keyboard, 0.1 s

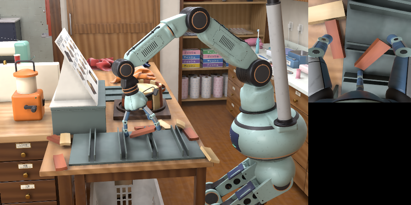R -38 584 1545, 32 95 6, -23 14 -96, 141, tips 0 -78 147, 68 39 146, -68 41 146. Base. Camera 633, 0 30 95, 100 0 0

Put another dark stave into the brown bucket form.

> a2 r8 i1 q1 x1 thumb 0 3 0 index -4 -3 -1 middle 5 -4 1
